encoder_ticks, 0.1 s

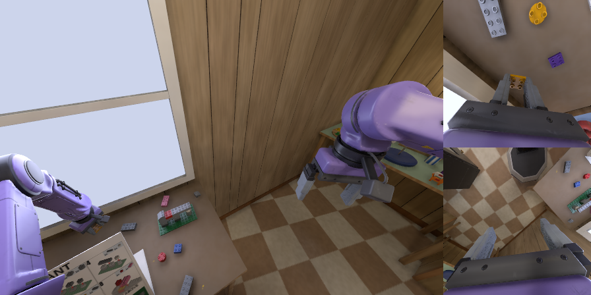R joints 153 54 60 118 -10 -118 96, 373 -201 489, 0 0 -100, 0 100 0, 94. L joints 123 42 -27 88 -1 -20 43, 368 629 78, 3 18 -98, -99 17 0, 31. Torso joints 824. Base. Camera 136 12 793, 78 10 -61, 13 -99 0
3788,2657,2729,3387,1940,706,3141,94,3446,2523,1738,3044,2042,1816,2535,31,824,0,0,2048

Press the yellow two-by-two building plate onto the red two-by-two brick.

3788,2658,2729,3387,1939,706,3140,94,3441,2350,1743,3149,2145,1830,2709,20,824,0,0,2048
